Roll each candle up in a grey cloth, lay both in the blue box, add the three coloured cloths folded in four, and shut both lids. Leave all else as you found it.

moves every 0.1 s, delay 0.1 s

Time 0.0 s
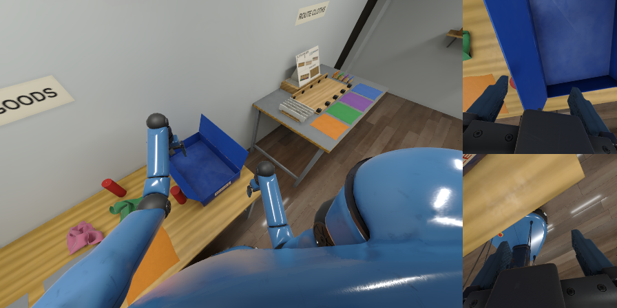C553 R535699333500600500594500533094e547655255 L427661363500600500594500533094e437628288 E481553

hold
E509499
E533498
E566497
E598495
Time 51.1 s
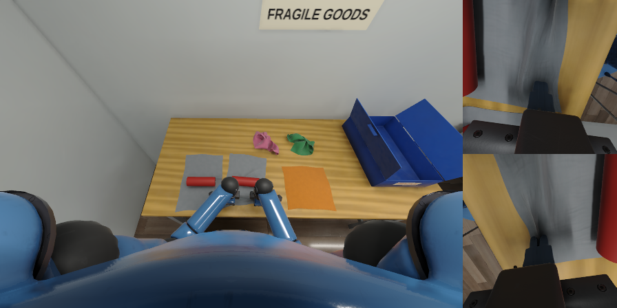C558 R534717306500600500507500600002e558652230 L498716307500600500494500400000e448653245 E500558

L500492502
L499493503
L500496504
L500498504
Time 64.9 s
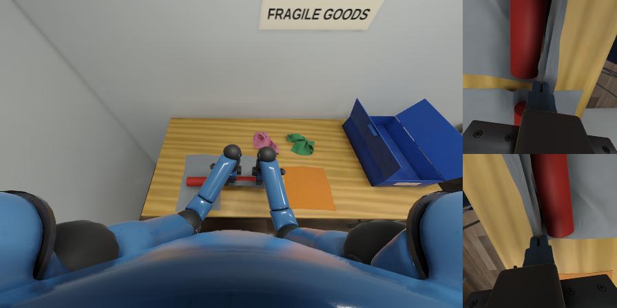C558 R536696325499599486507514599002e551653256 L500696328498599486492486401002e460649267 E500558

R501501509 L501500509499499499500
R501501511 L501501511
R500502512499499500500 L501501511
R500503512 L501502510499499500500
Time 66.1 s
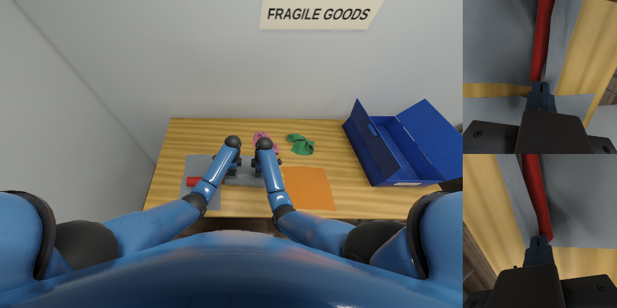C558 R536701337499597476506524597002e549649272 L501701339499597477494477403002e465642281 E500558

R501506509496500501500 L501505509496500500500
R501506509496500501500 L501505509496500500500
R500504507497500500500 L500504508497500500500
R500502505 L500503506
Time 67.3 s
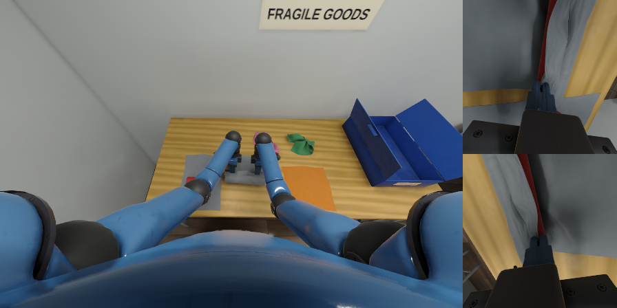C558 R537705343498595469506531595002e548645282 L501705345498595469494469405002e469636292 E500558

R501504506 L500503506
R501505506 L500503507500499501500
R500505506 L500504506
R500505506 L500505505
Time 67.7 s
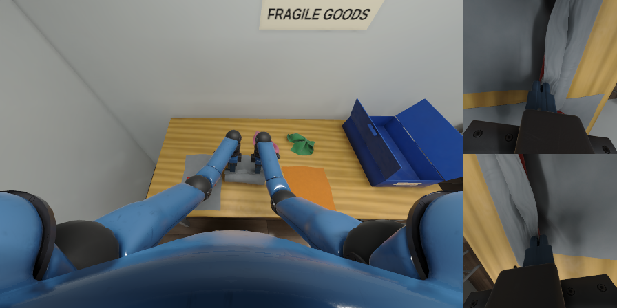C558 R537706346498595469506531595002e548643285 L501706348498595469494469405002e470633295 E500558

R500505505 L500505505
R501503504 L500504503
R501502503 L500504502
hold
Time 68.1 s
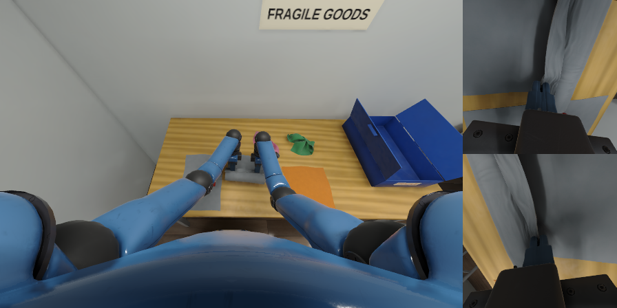C558 R537708348498595469506531595002e548642287 L501708350498595469495469405002e471630298 E500558

hold
hold
R500500499499500500500
hold
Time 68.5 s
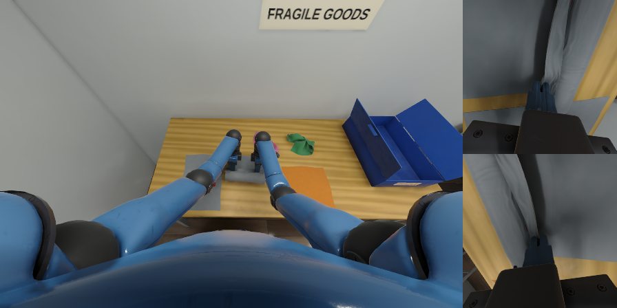C558 R537709348498595469506531595002e548642287 L501709350498595469495469405002e471630299 E500558

hold
R500499502501500500522 L500500501500501500522
R500499503502500500500 L500499503501501500500
R500499504502499500500 L500499504502500500500
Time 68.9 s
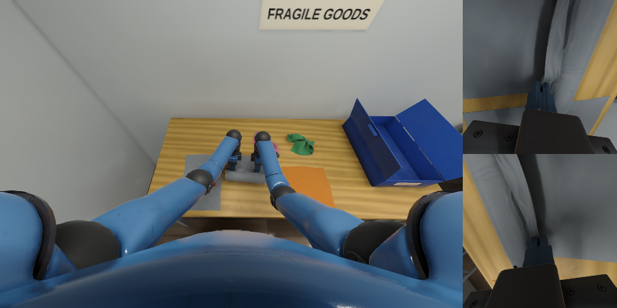C558 R537709349498595469506531595002e548642288 L501709350498595469494469405002e471630299 E500558

R500498504 L500498504502500500500
R499498504502500500500 L500498504
R500499504 L500498504501500499500
R500499502501500500500 L500499503
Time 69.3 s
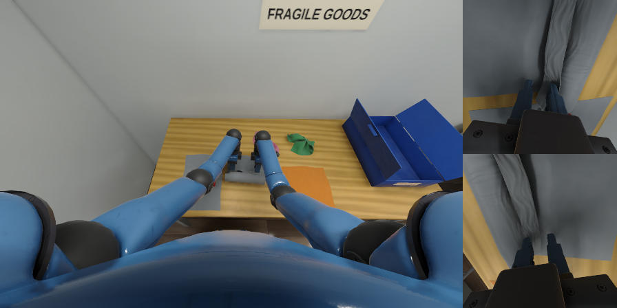C558 R537708350498596472506528596024e548641288 L501708352498596471494471404024e471629299 E500558

R500499501 L500500501501500500500
hold
hold
R500498504503500500500 L501497504503500500500
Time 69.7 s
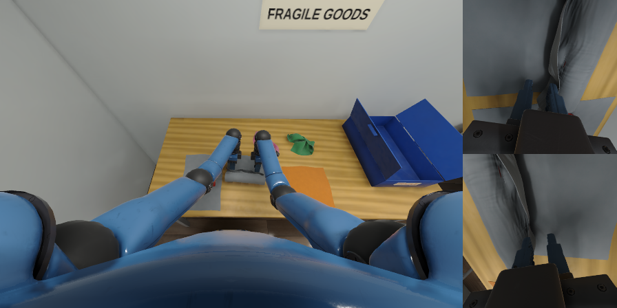C558 R537708351498596472506528596024e548641288 L501708353498596472494472404024e471629299 E500558

R500495507506500500500 L501494507505500500500
R501491508508500499500 L500491508508500499500
R501488508509500499500 L499489508510500499500
R500486506510500499500 L498486506510500500500
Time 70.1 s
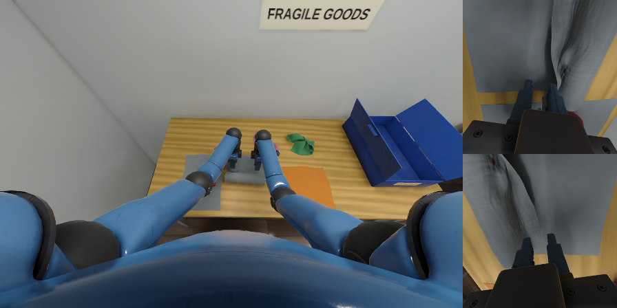C558 R537706353499598480506520598024e548643286 L501706356499598480494480402024e470632296 E500558

R500485503510500499500 L498484503509500500500
R500484502509500500500 L497483501509500499500
R500483501509500500500 L497483501509500499500
R500483501509500499500 L497484501509500500500
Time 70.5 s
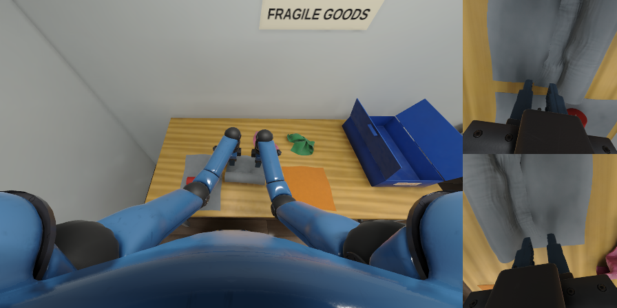C558 R538699356499600494506506600024e549646280 L500699358500600494494494400024e467638289 E500558

R500484501508500499500 L497485501508500500500
R500487501506500500500 L498487501506500499500
R500491501505500500500 L499491501505500499500
R500496500 L499496500
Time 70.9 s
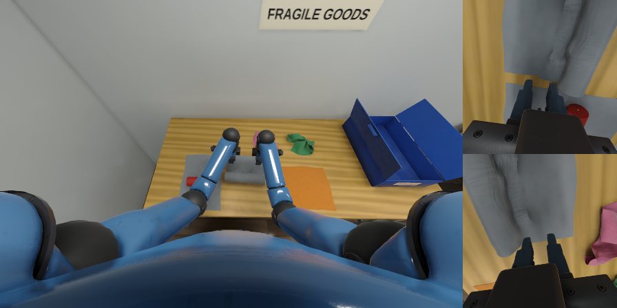C558 R538693356500600507506493600024e549648274 L499692358501600506494506400024e465642283 E500558

hold
hold
hold
hold
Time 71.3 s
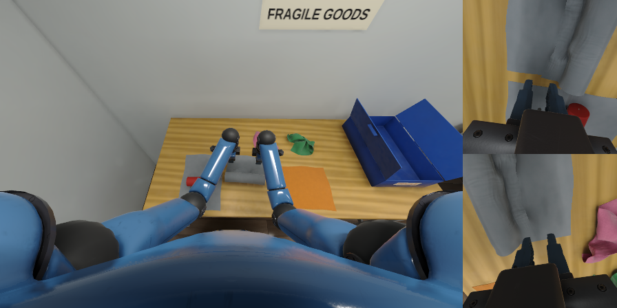C558 R538692356500600509506491599024e549648273 L499691358501600508494508401024e464643282 E500558

hold
R498499498501504502536 L495499497
R495498496501508504500 L490499494
R493498494502511506500 L484499490499500501500
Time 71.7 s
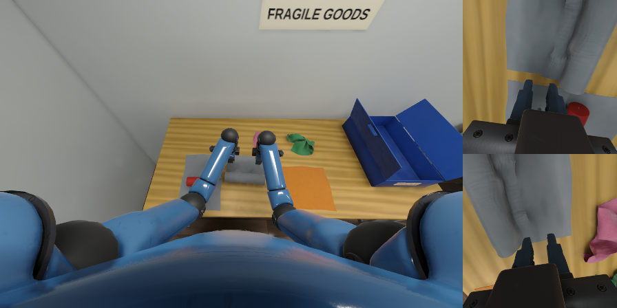C558 R537691356499600510510491599024e549649272 L498691357501600508494509401024e464643281 E500558

R491498492502513508500 L480498488498500501500
R490498492502515508500 L479498488498500500500
R490497493502515508500 L479498488498499500500
R490497492503515508500 L479498488498499500500
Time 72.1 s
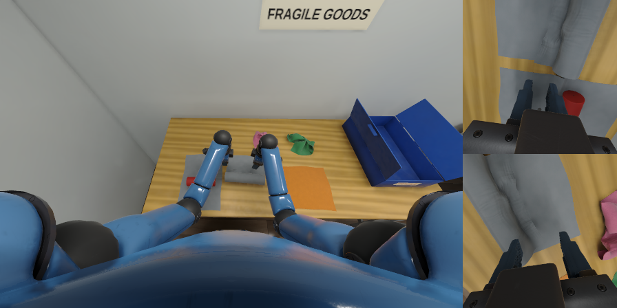C558 R533691353490599514531490594060e550650268 L489690353500600506494506400024e460646277 E500558

R491497492503515508500 L479498488498500500500
R491497493502514509500 L480498487498500501500
R491497493502514509500 L479497488498499501500
R491497493503515508500 L479498488
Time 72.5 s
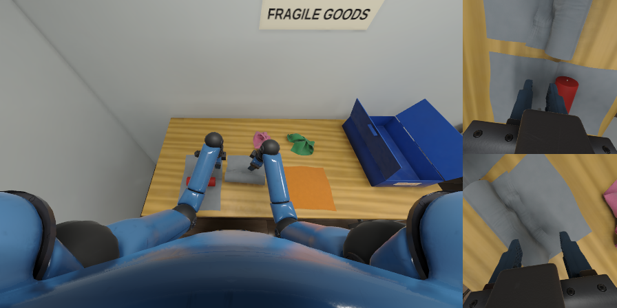C558 R529689350481596520553492585060e551652261 L480689347500600503495503400024e456648272 E500558

R491498492502515508500 L479498488498500500500
R491497492502514508500 L480499487
R491497493503514508500 L480499487499500500512
R492499494505514507500 L481500486499499501500
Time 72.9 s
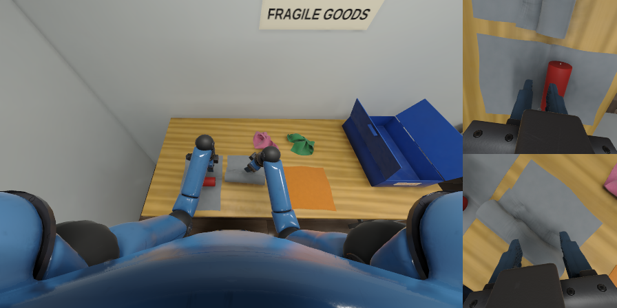C558 R525688346476593529571497570060e552653254 L471689342500600501495501400024e452650267 E500558

R494500493506514506500 L482501485
R495501493508514505500 L483502484
R496502493509514504500 L483502483
R497503493509514503500 L483502483500499500500
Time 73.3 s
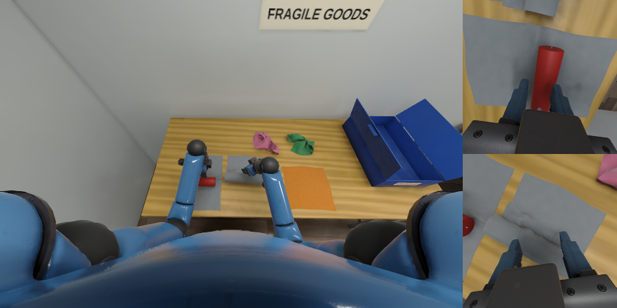C558 R522689343476587543585497553060e554653243 L463689335500600500496500400036e449652260 E500558

R497503493510514503500 L483503483
R497503493510514503500 L483503483
R498502493509513503500 L483503484
R498502493509513503500 L483502484499499500500
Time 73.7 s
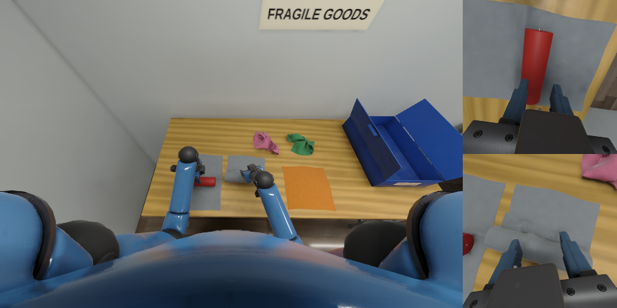C558 R521690340483579560594495533060e558653232 L456690328500600501497501400036e447653252 E500558

R498502493510514503500 L483502484
R497503492510514503500 L483503483
R497503492509514503500 L483503483
R498503492509514503500 L483502484
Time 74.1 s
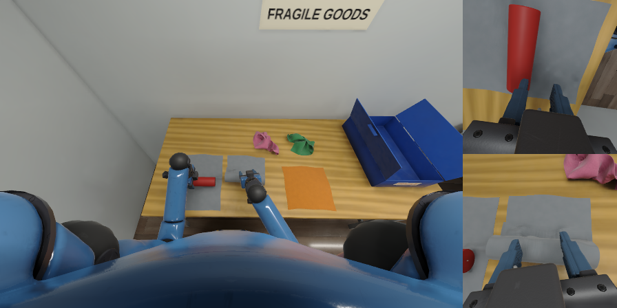C558 R520691337494569573599496512060e564651226 L448692320500600500498500400036e446653244 E500558

R498504493509513503500 L483502484500499500500
R498509495508510503500 L483503483
R499514498506508502500 L484503484
R500516500503505501500 L488502487
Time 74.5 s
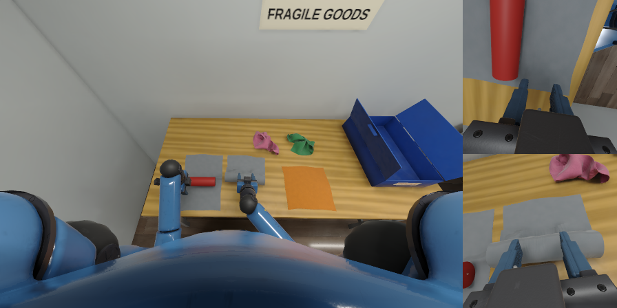C558 R519694335505559581600500494060e568651226 L441693313500600500498500400036e446653237 E500558

R500515501 L492501492500499501500
R500510501 L496501496
hold
hold
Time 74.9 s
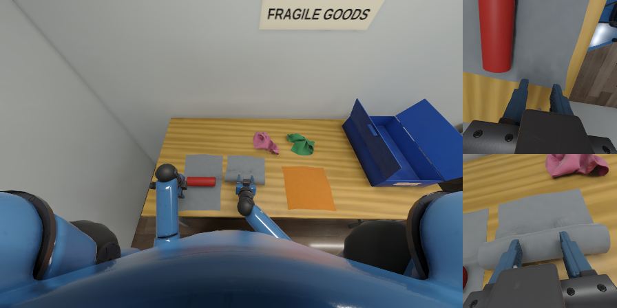C558 R519700335507557582600500491060e567651228 L438693310500600500499500400036e447653233 E500558

hold
R500501500
R500503501
hold
hold
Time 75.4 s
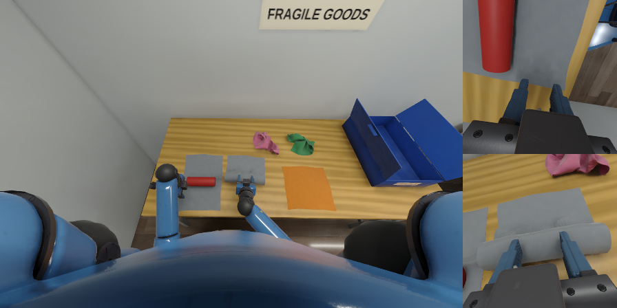C558 R519700335507558581600500491060e567651228 L438693310499600500499500400036e447653233 E500558

hold
R500500499
hold
R500501500
hold
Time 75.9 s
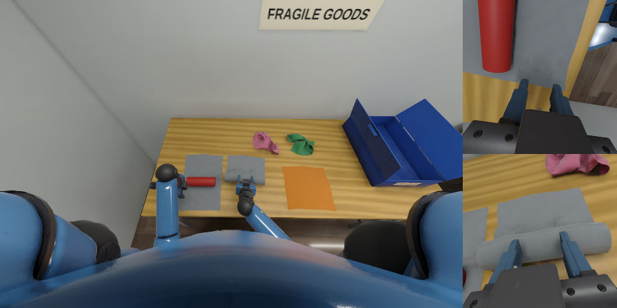C558 R519700335507558581600500491060e567651228 L438693310499600500499500400036e447653233 E500558

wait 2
R500500501
R501499504
R501499507
R501500508
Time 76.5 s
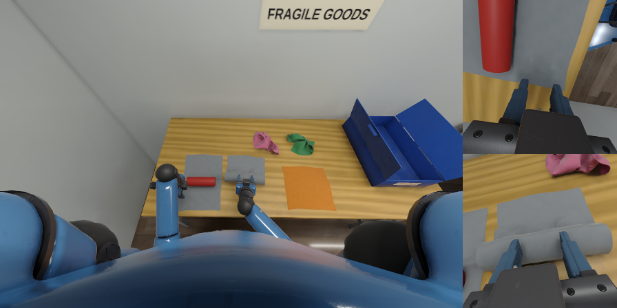C558 R519700336507558581600500491060e567651229 L438693310499600500499500400036e447653233 E500558

R501500508
R500499508
R500499508
R501500508
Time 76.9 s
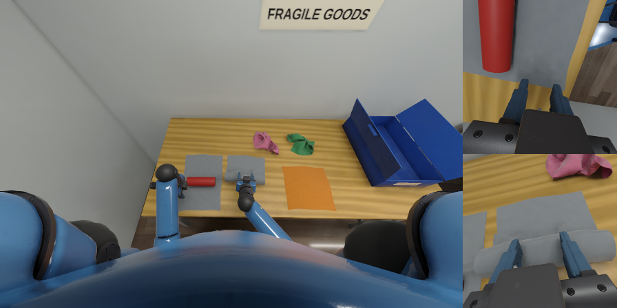C558 R520700339507558581600500491060e564652230 L438693310499600500499500400036e447653233 E500558

R501501508
R501500508
R501501507
R501501508
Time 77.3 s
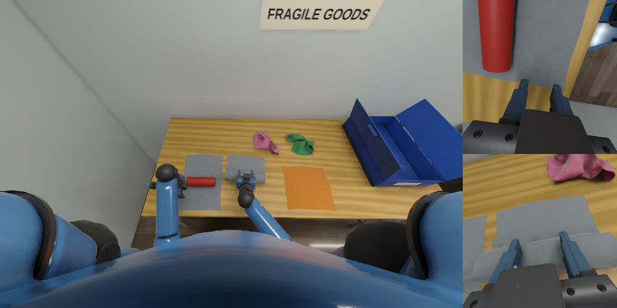C558 R520700343507558581600500491060e562652232 L438693310499600500499500400036e447653233 E500558

R501501508
R501501508
R501501508
R501501508
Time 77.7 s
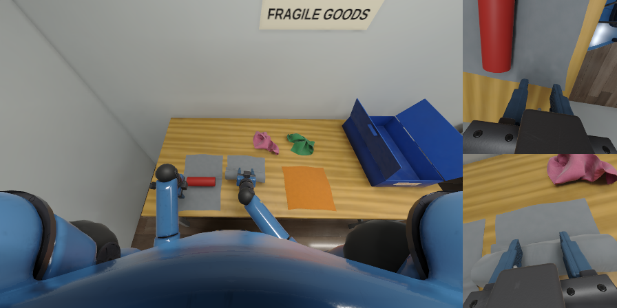C558 R520701347507558581600500491060e560653233 L438693310499600500499500400036e447653233 E500558

R501501508
R501501507
R500501507
R500501508
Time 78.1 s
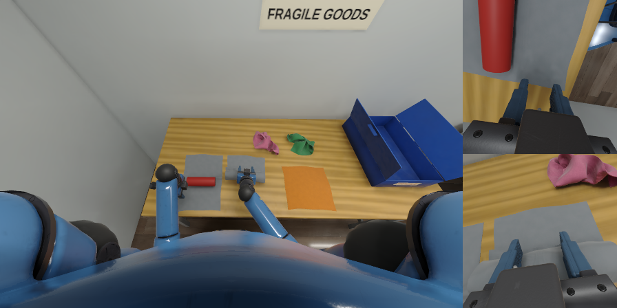C558 R521702350507558581600500491060e559653236 L438693310499600500499500400036e447653233 E500558

R500501506
hold
hold
hold
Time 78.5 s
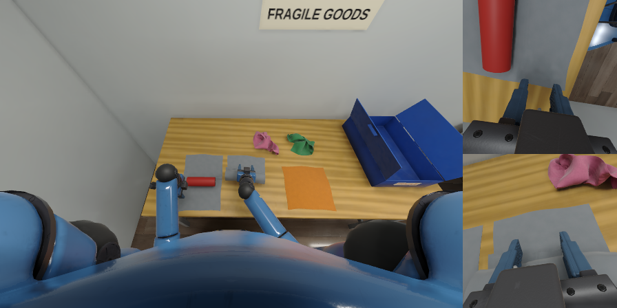C558 R521702352507558581600500491060e557653237 L438694310499600500499500400036e447653232 E500558

hold
R500501499
R500503498
R500504497501500499500
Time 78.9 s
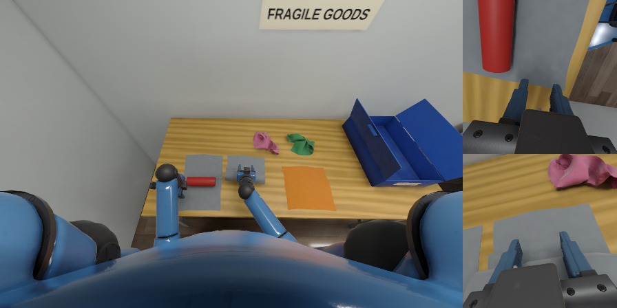C558 R521702352507558581600500491060e557653237 L438693310499600500499500400036e447653233 E500558

R500504497
R500503498
hold
R500500499
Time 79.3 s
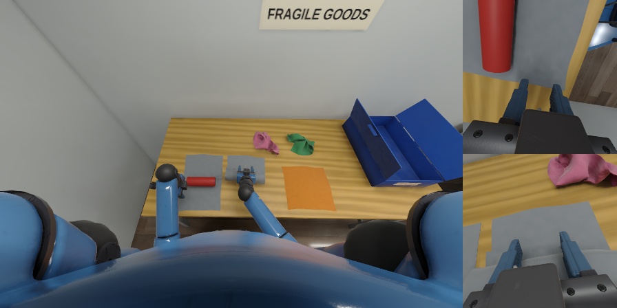C558 R521704351508557582600499491060e558653237 L438693310499600500499500400036e447653233 E500558

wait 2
R500501499
hold
R500501499
R500501499
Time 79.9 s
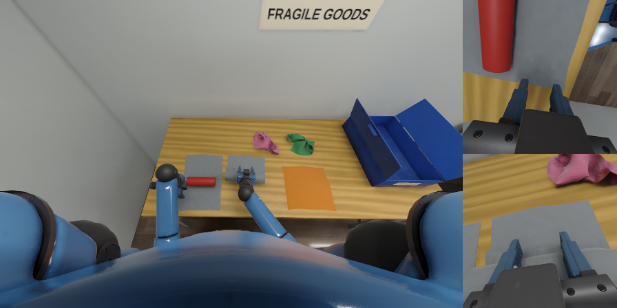C558 R521704351508557582600499491060e558653237 L438693310499600500499500400036e447653233 E500558

R500501499
hold
R500501499
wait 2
R500502499
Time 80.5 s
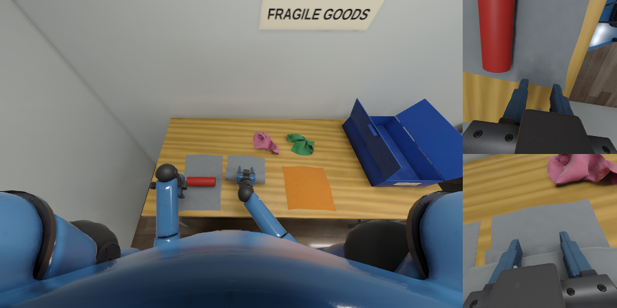C558 R521705351508557582600499491060e558653237 L438693310499600500499500400036e447653233 E500558

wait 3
R500502501
R501503505
R501505507
R501506508
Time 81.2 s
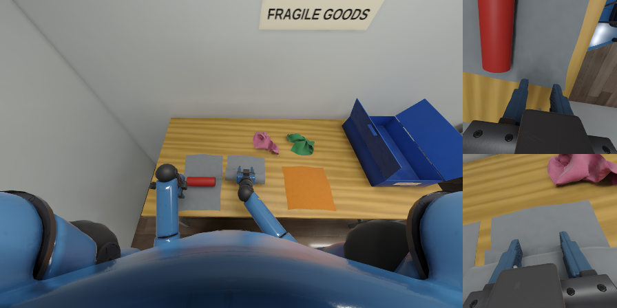C558 R521705352508557582600499491060e558653237 L438693310499600500499500400036e447653233 E500558

R501506508
R501506507
R501506507
R501507507
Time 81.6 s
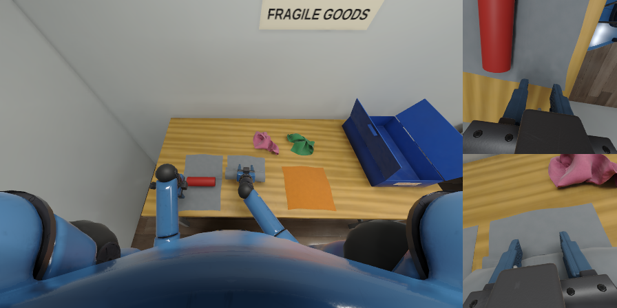C558 R521706355508556582600499491060e556653240 L438694310499600500499500400036e447653233 E500558

R502507507
R502507507
R502507507
R502506507
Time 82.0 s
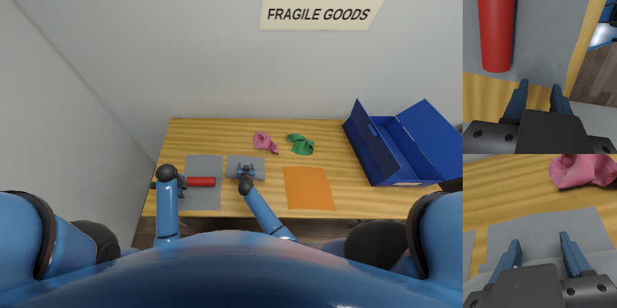C558 R521707359507556582600499491060e554653243 L438694310499600500499500400036e447653233 E500558

R502506507
R502506508
R502507508
R502507507
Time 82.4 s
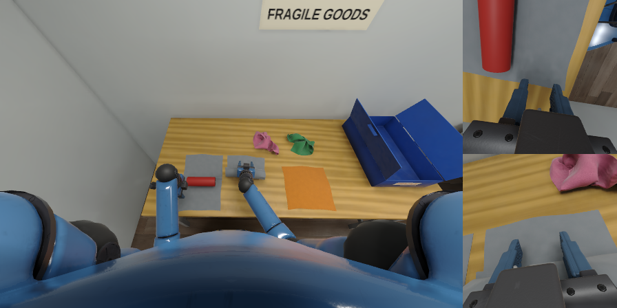C558 R521709363507557582600500491060e553653246 L438693310499600500499500400036e447653233 E500558

R502507505
hold
hold
R501505499500501500500
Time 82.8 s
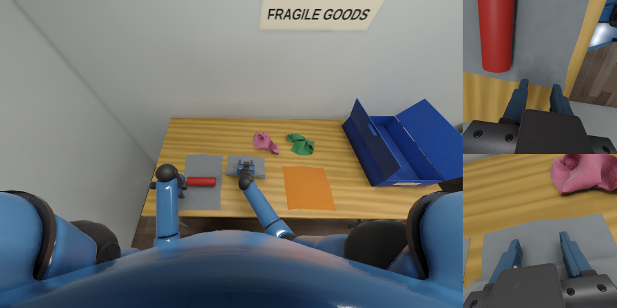C558 R522709365507557582600499491060e551653248 L438694310499600500499500400036e447653233 E500558

hold
hold
R501497501
R501492501
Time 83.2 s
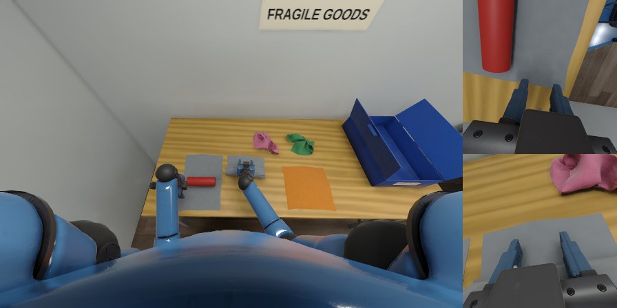C558 R522709365508557582600499491060e551653249 L438693310499600500499500400036e447653233 E500558

R501484500501500501500
R501479497
R500478494
R499482490
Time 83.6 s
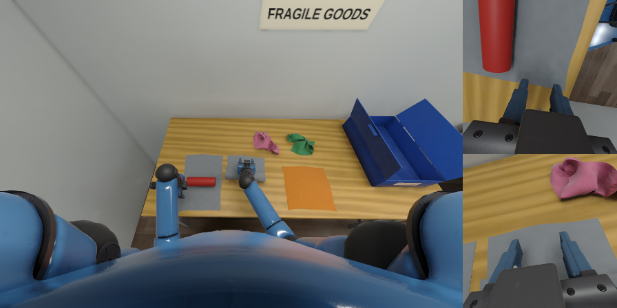C558 R522703364507557582600500491060e552653246 L438693310499600500499500400036e447653232 E500558

R499488485
R498494480 L499500500
R498498477
R498500476
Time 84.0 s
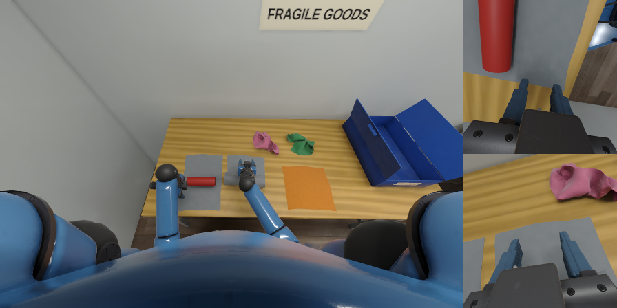C558 R521698358507557582600500491060e555653240 L438693310499600500499500400036e447653233 E500558

R498501477
R498503479
R499506484
R500507490
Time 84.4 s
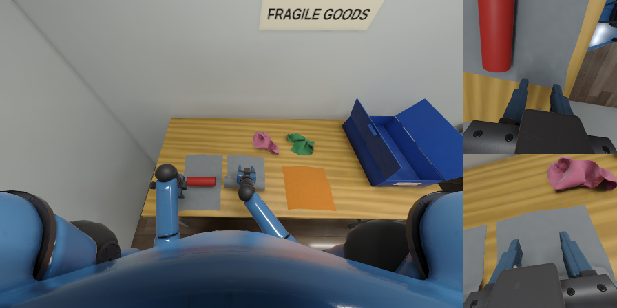C558 R521698348507557582600500491060e560653234 L438693310499600500499500400036e447653233 E500558

R500504496
hold
hold
hold
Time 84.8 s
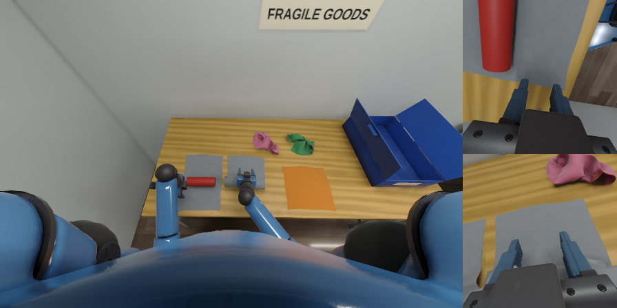C558 R521700345507557582600500491060e561653233 L438693310499600500499500400036e447653233 E500558

hold
hold
hold
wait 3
R497493498497498500472 L500501499500500500496
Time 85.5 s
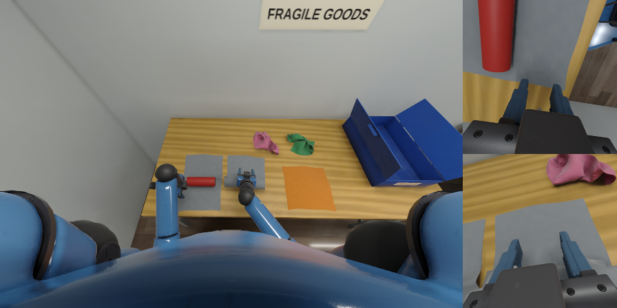C558 R521700345507557582600500491060e561653233 L438693310499600500499500400036e447653233 E500558

R494486495494495500500 L500503498
R492479493491491500500 L500504497
R490476491488489500500 L500505496
R487481489488488499500 L500506496
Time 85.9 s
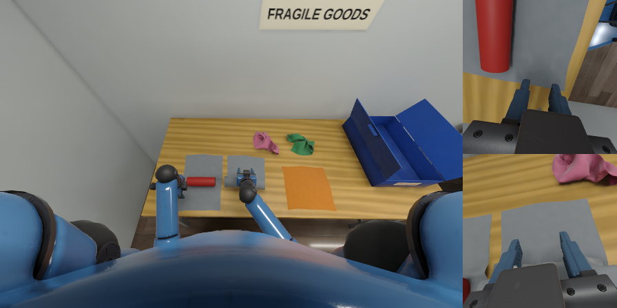C558 R518695343501564577600500499060e562652231 L438695309499600500499500400032e447653232 E500558

R485488488489486497500 L500506496
R484495487490485496500 L500506497
R484500487491486496500 L500506496
R484502486491486496500 L500506496
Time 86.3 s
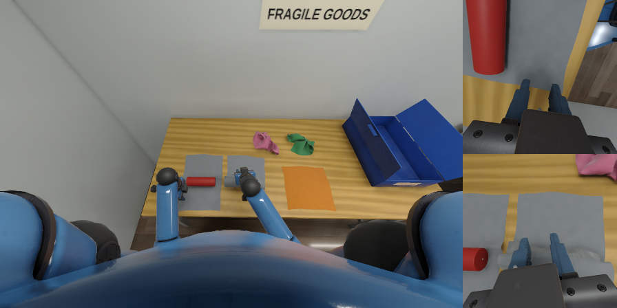C558 R512689338489576564598498519032e560653233 L438697307499600500499500400032e448652229 E500558

R484501486491486495500 L500506496
R485501486491486495500 L500505496
R485502485491486496500 L500506496
R484501485491485496500 L500506497500501499500
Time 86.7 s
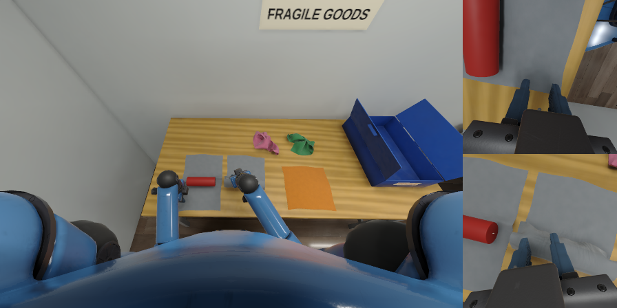C558 R505690332483585550591495540032e558653236 L438700306499600500499500400032e448652227 E500558

R485501485491485495500 L500506496
R485501486491486495500 L500506496
R485502485491486495500 L500506496
R485501485491486496500 L500505496
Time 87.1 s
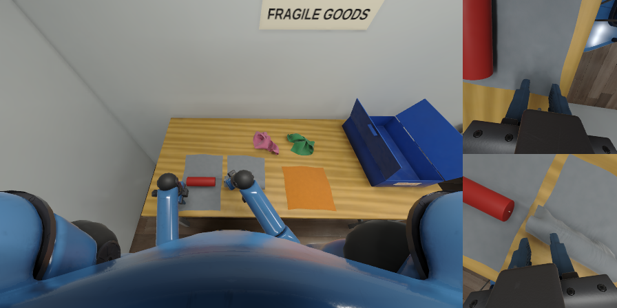C558 R498690325480592534580495560032e555653241 L438703304500600500498500400032e448652225 E500558

R486502485491486496500 L500505496
R485504486493485495500 L500506496
R485506486495485494500 L500506496
R485508485496484494500 L500506497
